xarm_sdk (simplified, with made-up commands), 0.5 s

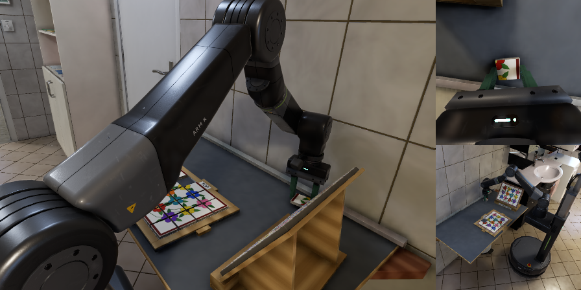R 710 114 40, 0 0 -100, -28 96 0, 50. Base. Camera 74 -270 500, 57 72 -40, 79 -61 4
arm.set_servo_cartesian([710.2, 113.6, 39.7, -179.9, -0.3, -163.6])
arm.set_gripper_position(390)
base.move(0.0, 0.0, 0.0)

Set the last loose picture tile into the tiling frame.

arm.set_servo_cartesian([674.7, 158.8, 77.7, -180.2, -0.1, -179.7])
arm.set_gripper_position(353)
base.move(0.0, 0.1, 0.0)
